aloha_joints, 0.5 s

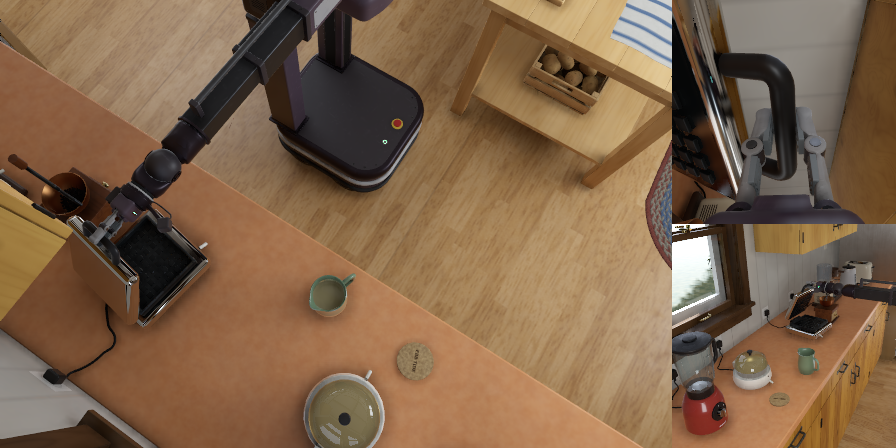R joints 92 134 168 -14 1 104, 10 -977 312, -4 -100 2, -1 2 100, 15. Torso joints 728. Camera 558 -941 1319, -16 24 -96, 84 54 -1
[1.613, 0.134, 0.168, -0.239, 0.024, 1.818, 0.22, 0.728]

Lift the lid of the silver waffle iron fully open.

[1.628, 0.179, 0.213, -0.226, 0.146, 1.783, 0.13, 0.728]
